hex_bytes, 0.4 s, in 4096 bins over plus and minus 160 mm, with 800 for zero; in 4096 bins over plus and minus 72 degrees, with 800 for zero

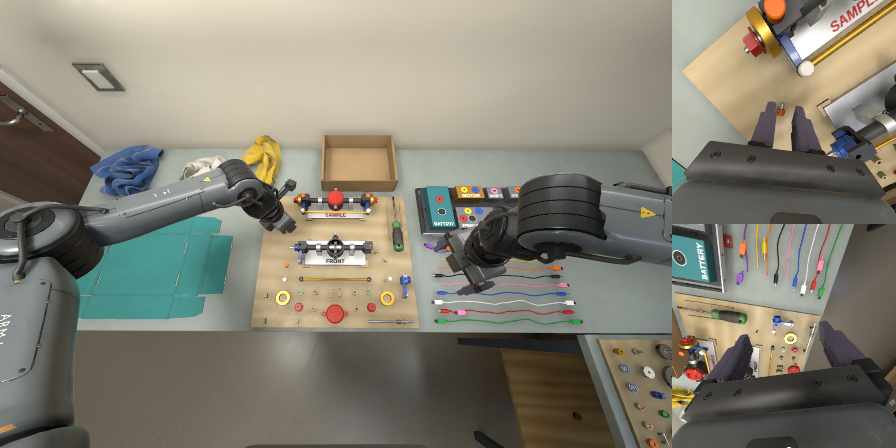R 261 547 135, 0 100 0, 33 0 -94, 94. L -151 711 315, 15 98 14, 70 -1 -71, 25. Base. Head 0 66. Camera 770, 0 91 41, 100 0 0

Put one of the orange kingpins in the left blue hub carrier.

8008008008008008000007B17F973D7FBAEA803BB5800800800800800
